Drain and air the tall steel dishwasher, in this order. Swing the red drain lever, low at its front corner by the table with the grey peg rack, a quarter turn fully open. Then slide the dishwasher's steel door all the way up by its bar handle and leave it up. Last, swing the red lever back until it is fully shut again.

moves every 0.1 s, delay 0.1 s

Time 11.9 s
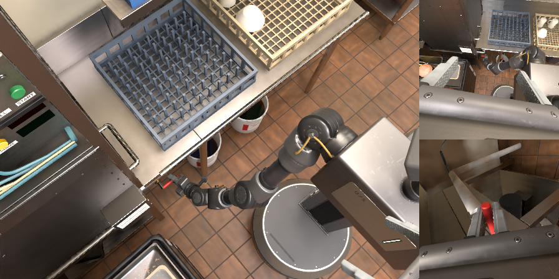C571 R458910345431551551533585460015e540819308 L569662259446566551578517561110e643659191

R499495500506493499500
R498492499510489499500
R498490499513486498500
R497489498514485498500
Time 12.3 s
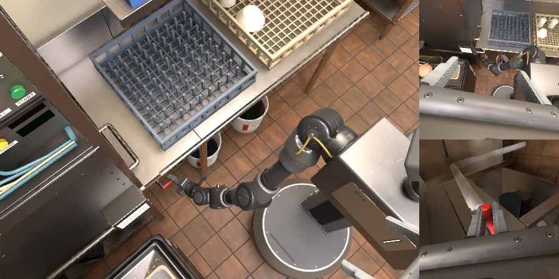C571 R457908344426547548539588473015e543820307 L569662259446566551578517561110e643659191

R497490498514485498500
R497490497514485497500
R497490497515485497500
R497491497515485496500
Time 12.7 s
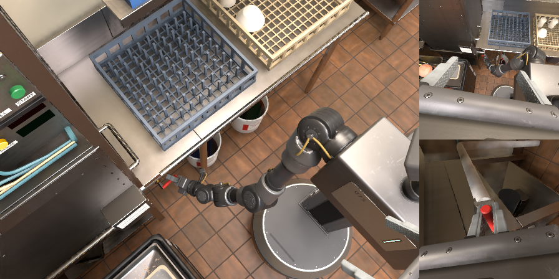C571 R456904343419542541545589499015e548822307 L569662259446566551578517561110e643659191

R497492497515486496500
R497492496515487495500
R496492496515486495500
R496493496515486495500
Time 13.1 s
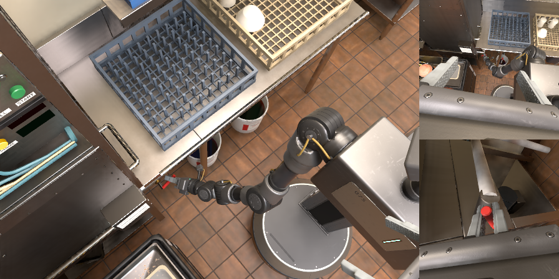C571 R455901342415540534549584525015e552823307 L569662259446566551578517561110e643659191

R496493496516487495500e506502501
R496493496516487495500e505502501
R496494496516488495500
R496494496516488496500
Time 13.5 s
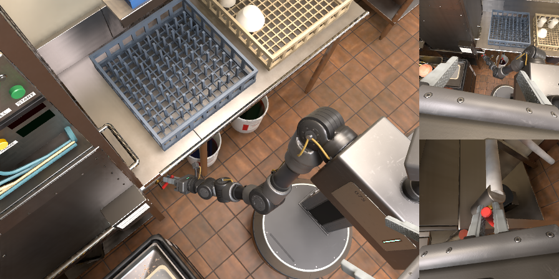C571 R453898340412540527548571552015e555824307 L569662259446566551578517561110e643659191

R496494496517488496500
R495494495517488496500
R495494495517488496500
R495495495517489496500
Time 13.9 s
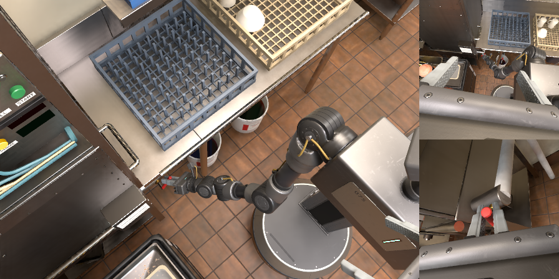C571 R451897339411540522542553573014e557825308 L569662259446566551578517561110e643659191

R494495495517489497500
R494495495517489497500
R494496494517488496500
R493496494517488497500
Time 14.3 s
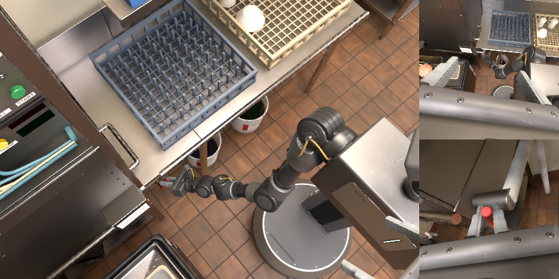C571 R449895337410540519534535587015e558826310 L569662259446566551578517561110e643659191

R493496493517488497500
R492497493517489497500
R491497492517489498500
R492498493515489499500
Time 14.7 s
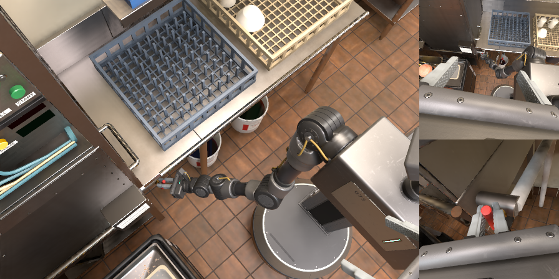C571 R447894334410540515521513597015e558827313 L569662259446566551578517561110e643659191

R492498493514490499500
R494499494511493499500
R495499496508495500500
R497499497505497501500
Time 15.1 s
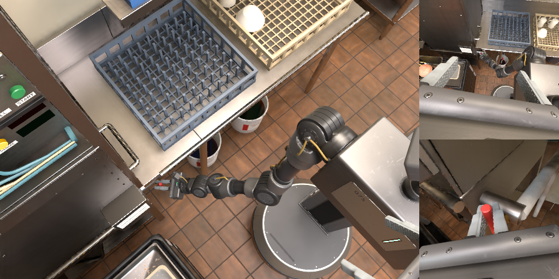C571 R445894332409539510511499599015e558828316 L569662259446566551578517561110e643659191

hold
hold
R497500498
hold
hold
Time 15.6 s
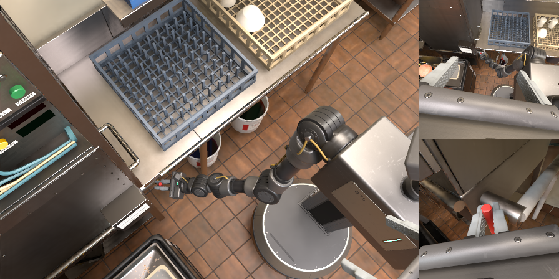C571 R445894332408539510509497599015e557828317 L569662259446566551578517561110e643659191

R497500498501500500525
hold
hold
R500501500501500499500
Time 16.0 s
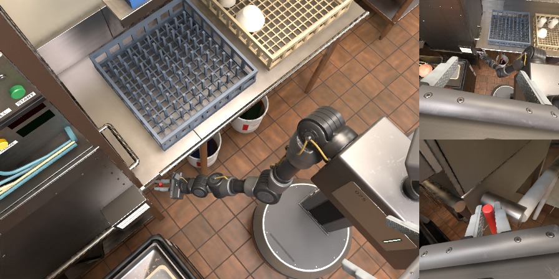C571 R444894331408539510509497600035e557828316 L569662259446566551578517561110e644659191

hold
hold
R505497501500498501500
R514494500499494501500
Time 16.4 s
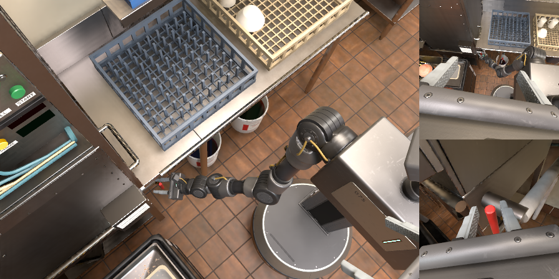C571 R444894331408539510509496600040e558828316 L569662259446566551578517561110e643659191

R525491499497489502500e532509507
R534489497496484502500e539510514
R537490491495481500505e538509518
R534493481496480496500
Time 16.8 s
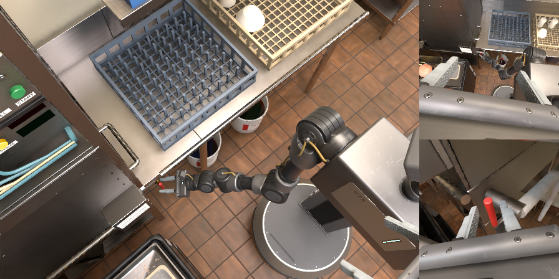C571 R454890331408538494493499600040e571831321 L569662259446566552578517560110e643659191

R525492471497480492506
R514486466498481490500
R503475465499484487500
R493464467501488485500
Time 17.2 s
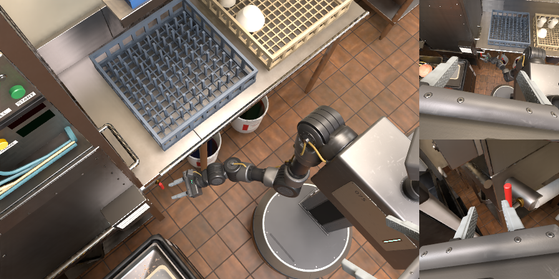C571 R463886320417546470469505595046e577832323 L569662259446566551578517561110e643659191

R485454475503494484500e481495483
R480449484504501485500e476493478
R479446494503508487500e477492476
R480445503502514491500e482493481
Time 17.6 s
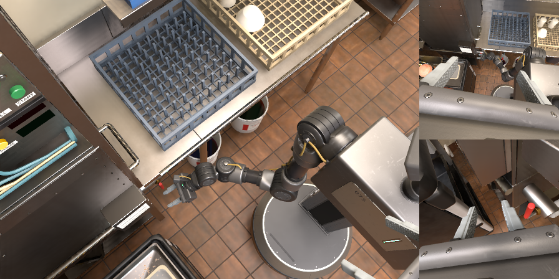C571 R457869312430563468465508593046e569830316 L569662259446566551578517561110e643659191

R484450511500518495500
R487457516498520499500
R490466521496521501500
R492472523495521503500
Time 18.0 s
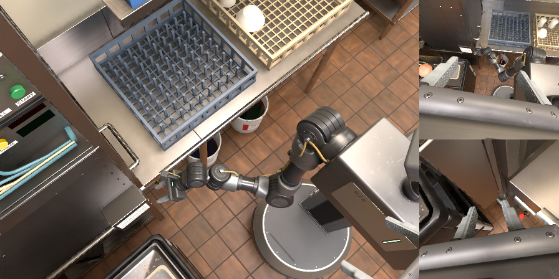C571 R451851316428567484489511599046e566829314 L569662259446566551578517561110e643659191

R494479523495520504500
R495483523494520505500
R497485524493520504500
R497485525493520504500
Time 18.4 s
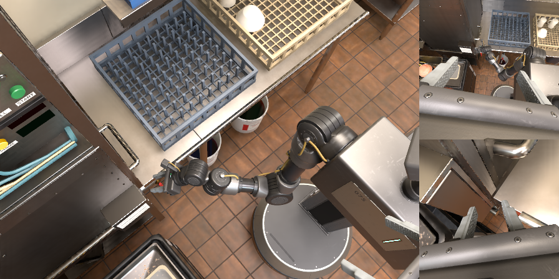C571 R449842325422563499514519597046e565829314 L569662259446566551578517561110e643659191

R496484525493520504500
R494484525492519504500
R492483525491519504500
R490482525491519503500
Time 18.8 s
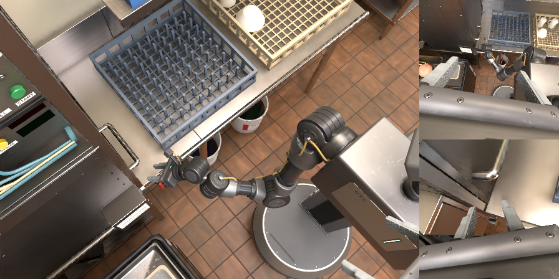C571 R447835336421559514540532586046e559827311 L569662259446566551578517561110e643659191

R488482524490519503500
R486484523489518503500
R484488521489517503500
R482491520490515502500
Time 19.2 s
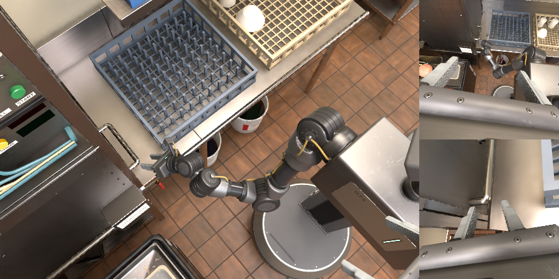C571 R442830344423559524555544571046e548822307 L569662259446566551578517561110e643659191

R483495517491513501500
R486497514493510501500
R492499508495506501500
R496499504
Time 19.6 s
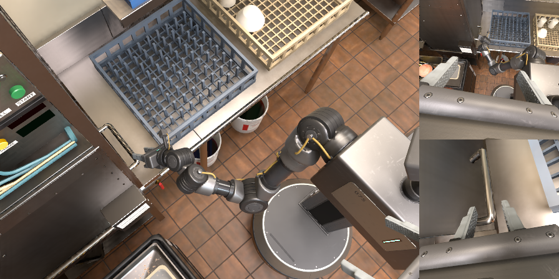C571 R436828350426561529565552555046e539818307 L569662259446566551578517561110e643659191

hold
hold
hold
R494506503500500499500
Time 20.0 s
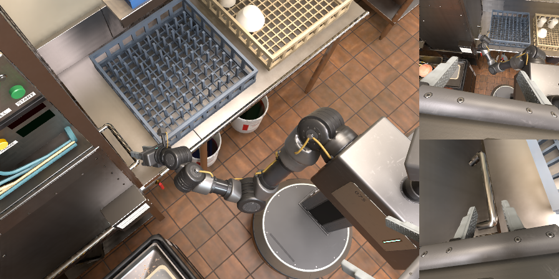C571 R436828351426560529565553554046e539818307 L569662259446566551578517561110e643659191

R486511507499499498500
R478518511498498498500
R475521512497497498500
R475522511496497499500
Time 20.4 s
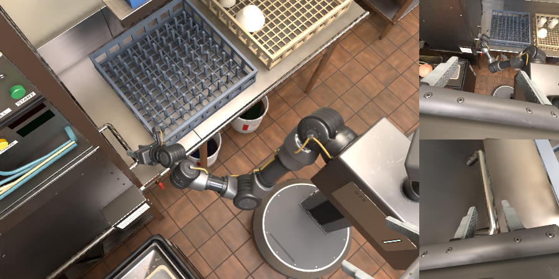C571 R429834354427563527565553554046e534817311 L569662259446566551578517561110e643659191

R478518508495497500500
R483515504495498500500
R487511503496498500500
R493506501
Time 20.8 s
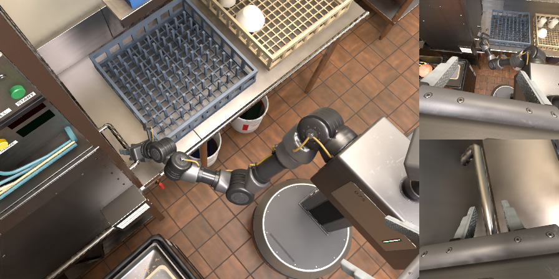C571 R421840356427565521564555553046e530815314 L569662259446566551578517561110e643659191

hold
hold
R500499500500500500460
R500500500500500500460
R500500500500500500460
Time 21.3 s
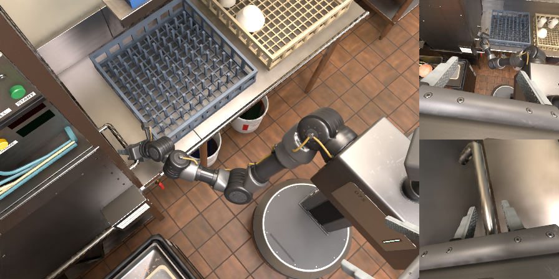C571 R420841357427565520564556553042e529815315 L569662259446566551578517561110e643659191

R500500500500500500465
hold
hold
hold
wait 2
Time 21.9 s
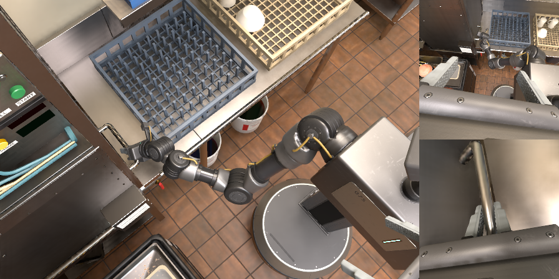C571 R420841356427565520564556553020e529815314 L569662259446566551578517561110e643659191

hold
R501488500497499501500
R501473500494498502500
R500452499491497505500
R500434499490497507500
R500425499489497508500
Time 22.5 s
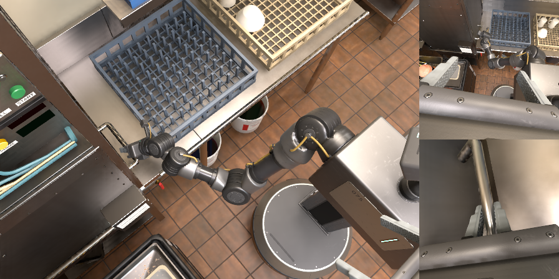C571 R420833356425565511561561550020e527813313 L567662260446567551578516560110e643659191

R500424499490497507500
R499426499491497506500
R499428499492497506500
R499428499492497506500
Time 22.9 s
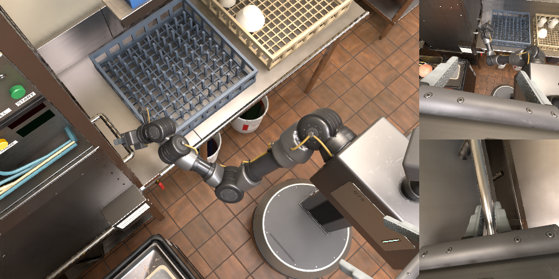C571 R420809355421561499554571545020e519808318 L568662259446566551578517561110e643659191

R499428499493498506500
R499427499495499505500
R499428499497500505500
R499428499497501504500
